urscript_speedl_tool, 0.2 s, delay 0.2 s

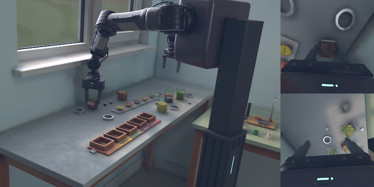R 237 423 1993, 0 100 0, 68 0 -73, 110. L -204 557 1602, 1 100 0, -98 1 20, 57. Base. Camera 1421, 3 29 96, 100 -9 0

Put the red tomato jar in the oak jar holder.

speedl(in_tool([0.000, 0.000, 0.000, 0.00, 0.00, 0.00]), a=5) # right
rq_move(0) # right
speedl(in_tool([-0.002, -0.003, -0.035, 0.00, 0.01, 0.00]), a=5) # left
rq_move(151) # left
set_base([0.000, 0.000, 0.00])
